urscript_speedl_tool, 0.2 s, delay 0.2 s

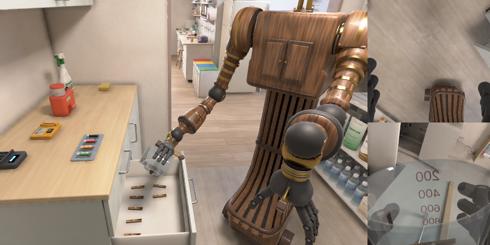R -110 644 834, -35 11 -93, 41 -88 -26, 75, tips 0 -48 144, 23 45 146, 0 45 146, -23 45 147. L 255 480 412, 0 100 0, -77 0 64, 126, tips 0 76 145, 23 -74 147, 0 -74 147, -23 -74 147. Camera 922, 1 46 89, 100 -2 0

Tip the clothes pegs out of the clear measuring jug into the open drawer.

speedl(in_tool([-0.120, 0.160, -0.069, -0.16, 0.16, 1.31]), a=5) # right
rq_move(133) # right
set_thumb([0.000, 0.000, 0.000]) # right
set_index([0.000, 0.000, 0.000]) # right
set_middle([0.000, 0.000, 0.000]) # right
set_ring([0.000, 0.000, 0.000]) # right
speedl(in_tool([0.000, 0.000, 0.000, 0.00, 0.00, 0.00]), a=5) # left
rq_move(0) # left
set_thumb([0.000, 0.000, 0.000]) # left
set_index([0.000, 0.000, 0.000]) # left
set_middle([0.000, 0.000, 0.000]) # left
set_ring([0.000, 0.000, 0.000]) # left
